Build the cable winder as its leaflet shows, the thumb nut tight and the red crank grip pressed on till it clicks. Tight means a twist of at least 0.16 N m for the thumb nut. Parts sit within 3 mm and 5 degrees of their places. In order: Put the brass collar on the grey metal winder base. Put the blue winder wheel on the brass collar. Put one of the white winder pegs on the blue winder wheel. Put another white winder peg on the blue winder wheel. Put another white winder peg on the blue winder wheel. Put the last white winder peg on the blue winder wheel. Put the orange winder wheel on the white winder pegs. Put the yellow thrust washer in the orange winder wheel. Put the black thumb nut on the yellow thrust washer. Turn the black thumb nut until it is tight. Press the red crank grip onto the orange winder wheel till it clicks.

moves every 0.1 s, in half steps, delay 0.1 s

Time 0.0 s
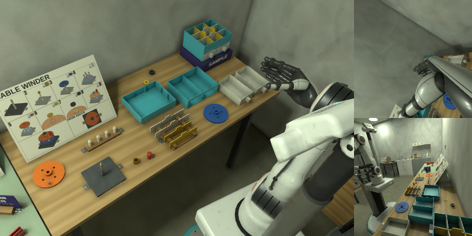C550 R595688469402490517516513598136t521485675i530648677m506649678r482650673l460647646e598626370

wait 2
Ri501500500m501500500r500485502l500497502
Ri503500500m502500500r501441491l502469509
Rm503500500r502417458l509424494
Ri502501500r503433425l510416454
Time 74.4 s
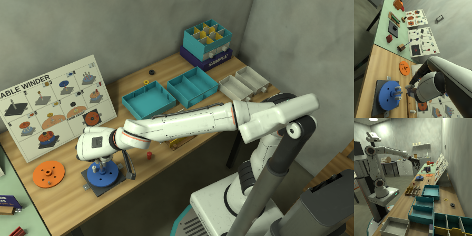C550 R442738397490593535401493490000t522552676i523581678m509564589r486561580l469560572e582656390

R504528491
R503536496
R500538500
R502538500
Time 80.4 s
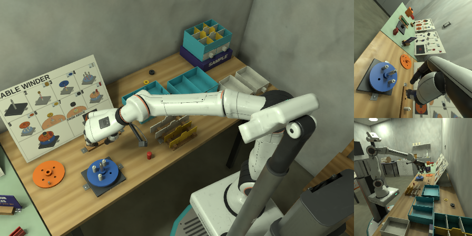C550 R441748428482594530407494465008t522545676i523588678m508562605r486557594l470555584e575657395

R499530587500480500500
R501536582500480500500
R501540567500484500500
R501538549502488502500m499500500
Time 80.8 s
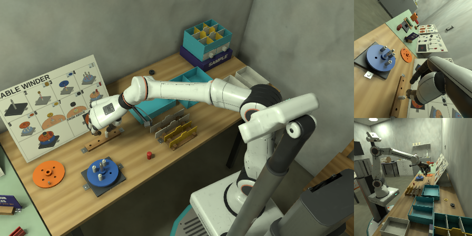C550 R440755445479594527413494452008t522545676i524588678m507562605r486557594l470555584e565660403

R502532531502492502500
R503520517502496500500
R503512507i501500500
R502504500
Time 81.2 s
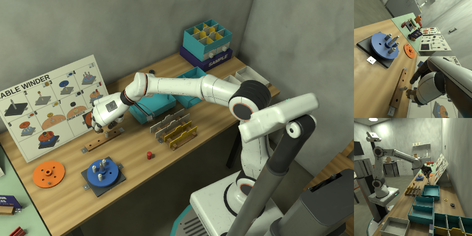C550 R440761452477594526415494447008t522545676i524587678m507562606r486557594l470555584e562661406

R502502498500500500500
hold
hold
R502500500
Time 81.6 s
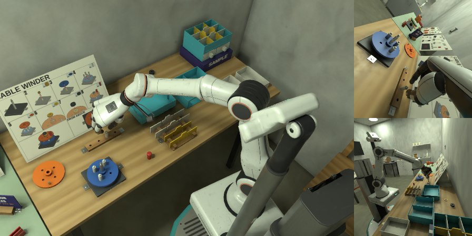C550 R439762452477594526415494447008t522545676i525587678m507562606r486557594l470555584e561662407

R504506499m499500500
R504514499
R502520500500498500500
R502524500
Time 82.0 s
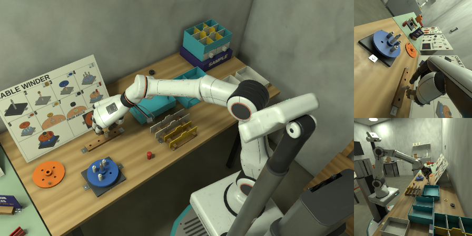C550 R440765452477594526416494447008t522545676i525587678m506562606r486557594l470555584e560662408

R502524500i500501500
R502516498m499500500
R502510498i501501500
R502504498
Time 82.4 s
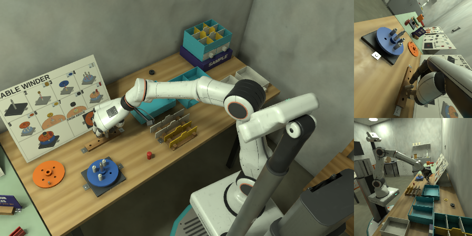C550 R440769452477594526416494446008t522545676i526587678m505562606r486557594l470555584e559663408

Rm499499500
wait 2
Rt500504500i501497500m499500499
hold
Rt500504500m498500499
